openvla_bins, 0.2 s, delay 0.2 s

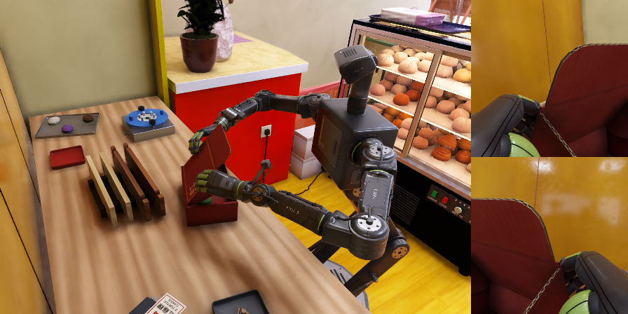R -118 -14 1289, -14 95 -29, -77 -28 -58, 56, tips 17 12 124, 21 83 125, 4 82 125, -12 83 122, -27 85 109. L -79 87 1125, -40 20 89, 83 48 27, 55, tips 16 -12 125, 21 -82 125, 4 -82 125, -12 -82 122, -28 -85 109. Base. Camera 820, 3 -85 -52

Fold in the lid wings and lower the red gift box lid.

130 129 134 134 125 121 167 127 127 128 128 128 128 128 129 128 128 128 128 128 127 128 132 132 128 124 138 127 166 128 128 128 129 129 128 128 128 128 128 129 128 128 128 128 128 128 128
